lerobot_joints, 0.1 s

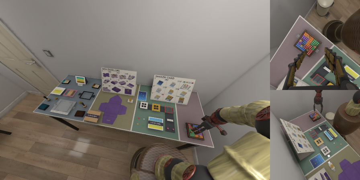R joints 41 -6 42 110 1 34 -82, 347 -268 150, 1 0 -100, -66 75 -1, 76. Torso joints 297. Base. Camera 48 202 922, 61 11 -78, 18 -98 0
{"j1.pos": 40.6, "j2.pos": -5.6, "j3.pos": 41.8, "j4.pos": 109.5, "j5.pos": 0.7, "j6.pos": 33.8, "j7.pos": -82.4, "grip.pos": 58, "t1.pos": 296.9, "forward.pos": 0.0, "left.pos": 0.0, "turn_left.pos": 0.0}

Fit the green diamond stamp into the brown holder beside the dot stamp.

{"j1.pos": 40.7, "j2.pos": -5.6, "j3.pos": 41.8, "j4.pos": 109.5, "j5.pos": 0.7, "j6.pos": 33.8, "j7.pos": -82.4, "grip.pos": 61, "t1.pos": 296.9, "forward.pos": 0.0, "left.pos": 0.0, "turn_left.pos": 0.0}
